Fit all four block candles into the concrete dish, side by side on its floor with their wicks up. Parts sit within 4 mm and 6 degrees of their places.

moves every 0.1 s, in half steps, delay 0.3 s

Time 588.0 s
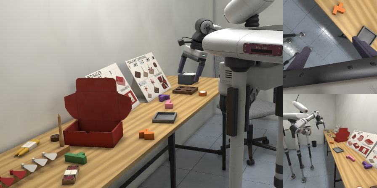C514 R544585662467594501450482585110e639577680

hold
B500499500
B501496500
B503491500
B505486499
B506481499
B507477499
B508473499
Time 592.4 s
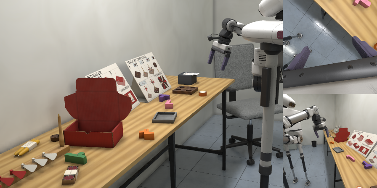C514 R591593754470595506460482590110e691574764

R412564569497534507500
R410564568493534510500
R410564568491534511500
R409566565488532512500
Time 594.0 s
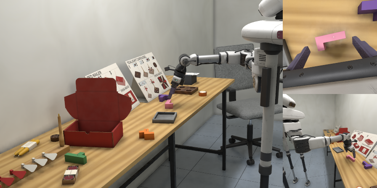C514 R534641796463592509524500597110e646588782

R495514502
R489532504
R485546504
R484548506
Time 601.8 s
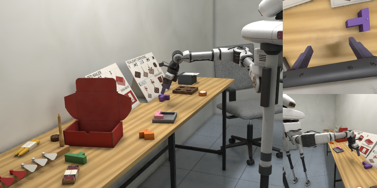C514 R526636808465592520538494592093e635583781

R502522562497502503500
R493530536499502502500
R490522513
hold
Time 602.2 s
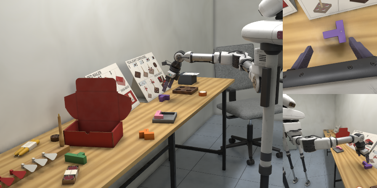C514 R529638829462591517540500592093e635590782

hold
hold
R500500500
R500504500
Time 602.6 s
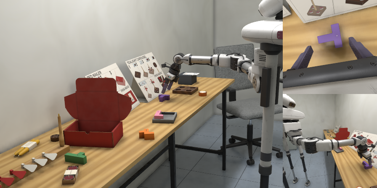C514 R528642832462591518541500591093e632593782

R493522501
R483544504
R478554506
R480550507500500500472
R487530505
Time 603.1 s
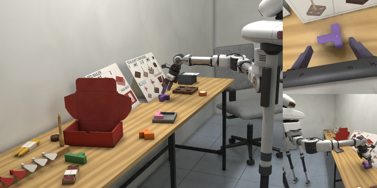C514 R527644832462591518541499591093e632594782

R494516504
hold
hold
hold
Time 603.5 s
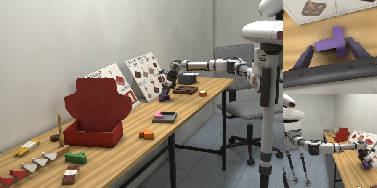C514 R524653833462591518541500591081e627599782

hold
R500500500500502500493
R500500500500502500504
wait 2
R501472494
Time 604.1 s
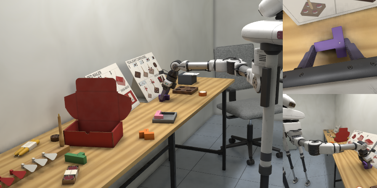C514 R524653834462591518541499591070e627599782

R503444484
R506416457500498500500
R508412425500496500500
R502426394500492500500
R497448375500492500500
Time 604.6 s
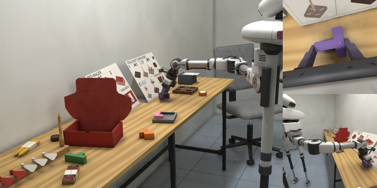C514 R524648832462591518542499591070e628596782

R492476362498490499500
R490492356498488499500
R491502355498488499500
R491504355497488501500
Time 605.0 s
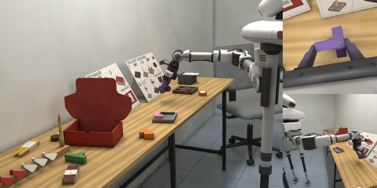C514 R524634814461590517538499592070e635586782

R490504356497488501500
R490506356498488499500
R490508356500488500500
R490508361500490500500
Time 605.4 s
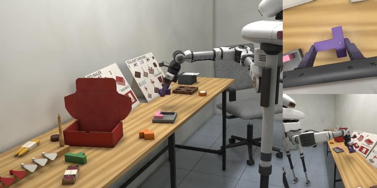C514 R523633785460590514531499595070e637582781

R493508379500494500500
R494512402498496499500
R497522436
R497528466
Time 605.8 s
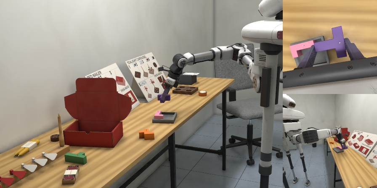C514 R520635757459590511524499597070e631578779

R498522488
hold
hold
hold
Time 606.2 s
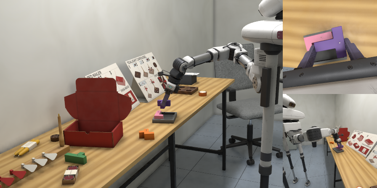C514 R520639743459591510522500598070e624577778

R502512501
R502522501
R502524501
R500518500
R500518500
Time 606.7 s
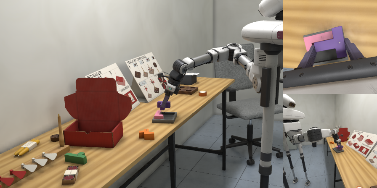C514 R519640742459591509522500598070e624578778

R500520500
R500520500
R501520498
R500522500
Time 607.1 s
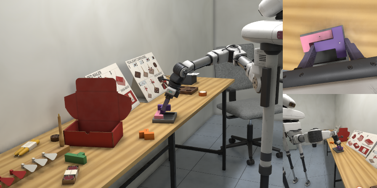C514 R520645742459591509522500598070e624580778

R500522500
R499514502
R498506504500498500500
R498502504
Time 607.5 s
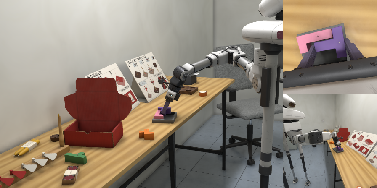C514 R520649742459591509522500598070e623582779

R499504502
hold
hold
R500502500500500500510
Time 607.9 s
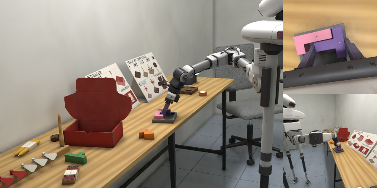C514 R519651743459591509521500598070e623584779

R500502500500500500506
hold
hold
hold
hold
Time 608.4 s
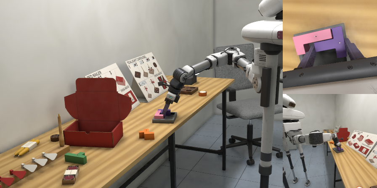C514 R519652743459591509521500598071e623584779

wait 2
R498474499
R499448493
R494428469500498500500
R491430440501496498500
R484438406502492496500
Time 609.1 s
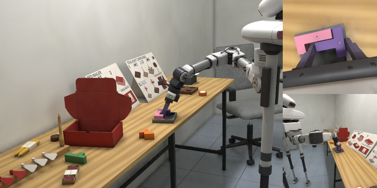C514 R519647742459591509521500598076e623581779

R481448383502490496517
R478466369500488496500e414480461
R478480364497486497500e407516464
R478488362496484498500e404528461
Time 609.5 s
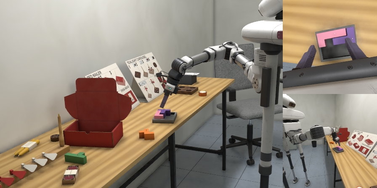C514 R516634725460591508517499599076e614573773

R476490363497484501500
R473494364499486502500
R470506367498488504500
R464526380500488504500
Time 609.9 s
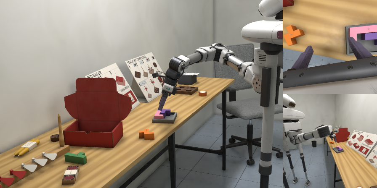C514 R512631698460592502507500600093e595576765

R460542400500490504500
R462554436
R470552470499496502500
R483534493500498500500
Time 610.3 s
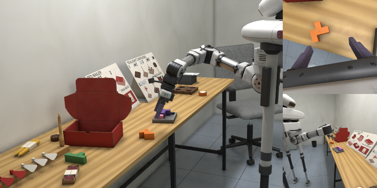C514 R506634676459591500499500600093e582575754

R494512499
hold
R500500500
hold
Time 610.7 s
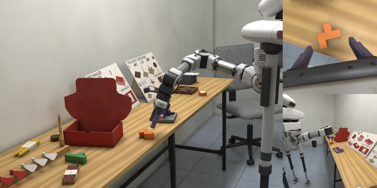C514 R501642670458591499497500600093e574580747

R496508500
R487520499499500502500
R481534498
R477540499501500503500
R478540499
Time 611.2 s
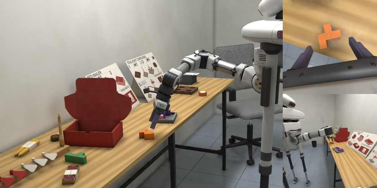C514 R500644670458591499497500600093e573581747

R483536499
R489526500500500500472
R494512499
R497504501
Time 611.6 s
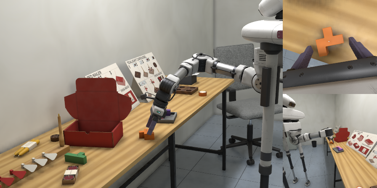C514 R496650670457590499497499600093e571585745

hold
hold
hold
R500502500500502500493
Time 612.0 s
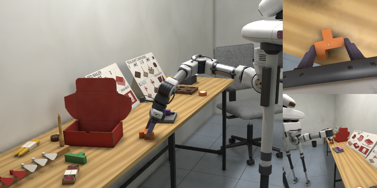C514 R495653670457590499497499600070e570587744

R500502500500502500504
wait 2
R503478503
R507450509
R519424528
R534416547500504500500
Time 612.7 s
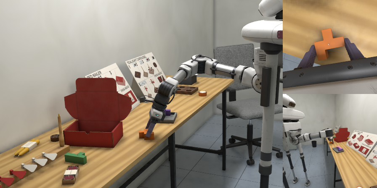C514 R495653670457590500498499600070e570587744

R544424575500508500500
R547436594500512500500
R547454609500514500500
R549466615500516500500
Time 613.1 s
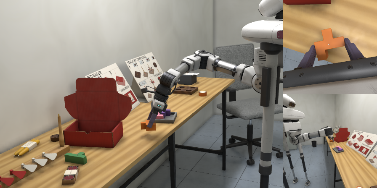C514 R499641675457590500499499600070e576580749

R550476617500516500500
R550480617501516498500
R548490616501516498500
R547506614500514500500
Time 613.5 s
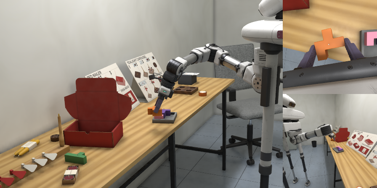C514 R508630695456590504508500600070e592574762

R541530598502510501500
R534548578502508501500
R520554545
R510548522
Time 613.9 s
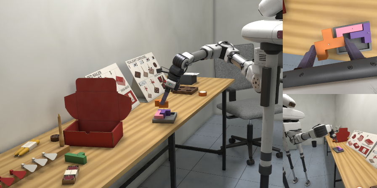C514 R519629721457590509519500598070e616575775

R503528503
R500510500
hold
R500500500
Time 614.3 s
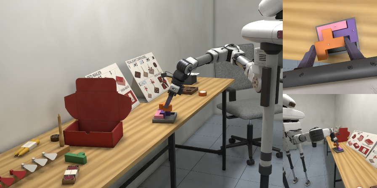C514 R523639729458590510521499598070e620580777

hold
R500506500
R500516500
R500524500
R500520500
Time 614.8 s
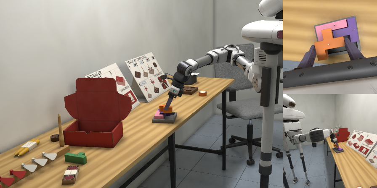C514 R523640729458590511521499598070e620580777

R500516500
R501518498
R501522498
R498522499
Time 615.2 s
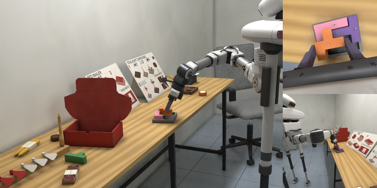C514 R523644730458590511521499598070e620582778

R500520500
R500522500
R500518500
R499510497
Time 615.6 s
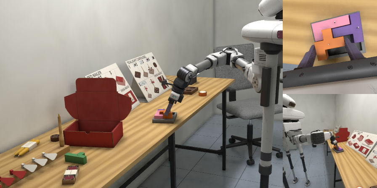C514 R523648729458590511521499598070e619583778

R499504497
R499504497
hold
R500502500
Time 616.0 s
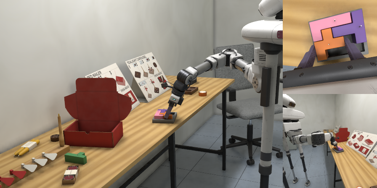C514 R523651729458590511521499598070e618585778

hold
hold
R500502500500500500510
R500502500500500500505
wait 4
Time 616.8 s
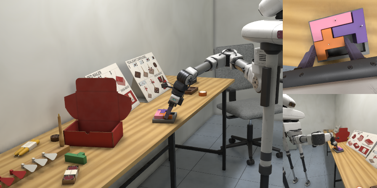C514 R522651729458590510521499598070e618586778

hold
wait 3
R499478502
R501454503
R513432510498504499500
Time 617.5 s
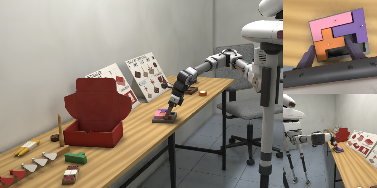C514 R523652729458590510521499598075e618586778

R530428522497508497500
R551430537492516494500
R567436546488522493500
R576446550486526492500
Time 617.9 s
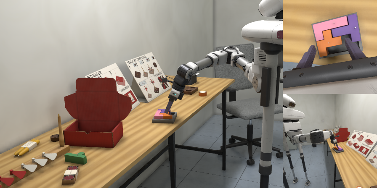C514 R525640731458590510524500597075e623580778

R576454550487526490500
R566466544489520491500
R550474535493514495500
R529486519497508497500
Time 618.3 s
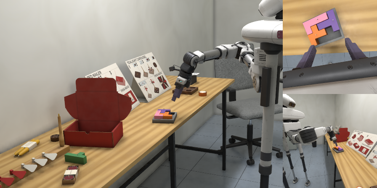C514 R538630739464593509537506593075e635577779

hold
hold
hold
hold
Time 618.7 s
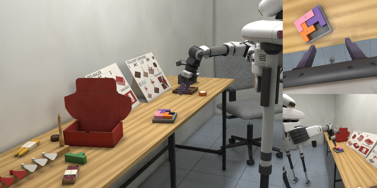C514 R546625745468594508546508589075e647575779

B500501502
B500505509
B500510520
B499516532
B499521542
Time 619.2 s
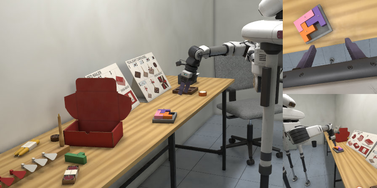C514 R546625744468594508545508589075e646575779

R500500500 B499526551
B499531560
B498535568
B497538574
